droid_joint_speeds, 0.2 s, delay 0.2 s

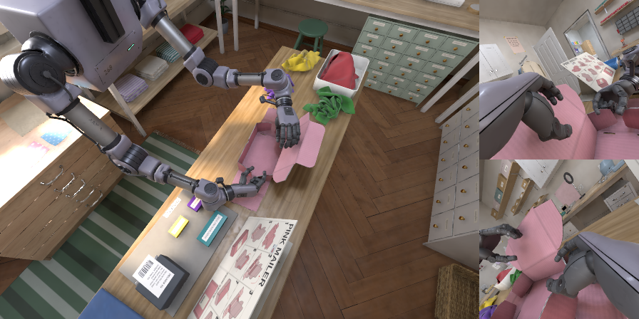R joints 16 2 69 86 -46 -4, 596 -69 865, 13 98 -16, 99 -13 -1, 22, tips 19 22 124, 23 74 126, 5 44 72, -11 40 65, -27 38 58. L joints 37 -2 68 64 -73 -59, 652 37 964, 14 -57 -81, -43 70 -57, 50, tips 15 -14 124, 23 -79 125, 5 -79 125, -14 -80 122, -35 -79 109. Torso joints 498. Base. Camera 680 -464 1669, -19 46 -87, 94 35 -2

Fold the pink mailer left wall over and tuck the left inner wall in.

[-0.01, 0.00, 0.01, 0.00, 0.00, 0.00, 0.70, 0.000, 0.000, 0.000, 0.000, 0.000, 0.000, 0.000, 0.000, 0.000, 0.000, 0.000, 0.000, 0.000, 0.000, 0.000, 0.46, 0.02, -0.97, 0.22, 0.19, -0.51, 0.47, 0.000, 0.000, 0.000, 0.000, 0.000, 0.000, 0.000, 0.000, 0.000, 0.000, 0.000, 0.000, 0.000, 0.000, 0.000, 0.000, 0.000, 0.000, 0.00]
